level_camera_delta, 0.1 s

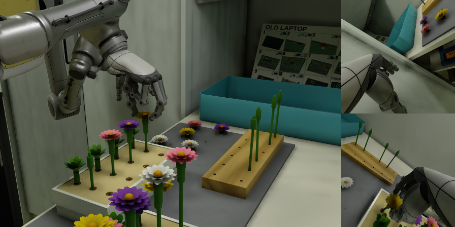R -61 293 828, 2 100 0, 87 -2 -49, 34, tips 14 23 134, 26 74 135, 6 74 134, -11 46 60. L -125 387 1271, 18 92 34, -98 21 -5, 104, tips 9 10 133, 25 -112 135, 6 -113 135, -11 -113 131. Base. Camera 459, 0 34 94, 100 1 0

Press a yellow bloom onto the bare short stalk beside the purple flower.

R502501498500500500485t502525494i498489497m500489497r500500501 L502501499500500500500 B500500500
